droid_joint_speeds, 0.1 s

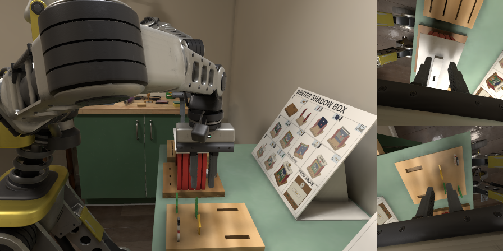R joints 123 54 -120 122 -75 78 -25, 368 -216 135, 0 0 -100, -100 7 0, 24. L joints 124 29 -113 109 -63 77 -23, 386 91 182, 0 0 -100, 100 -6 0, 34. Torso joints 369. Base. Camera 260 -723 409, 14 95 -29, 99 -14 2

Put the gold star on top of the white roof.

[-0.25, 0.07, -0.16, 0.09, -0.35, -0.23, 0.07, 0.78, 0.14, 0.67, -0.21, 0.12, -0.11, 0.17, -0.52, 0.69, -0.002, 0.000, 0.000, 0.00]
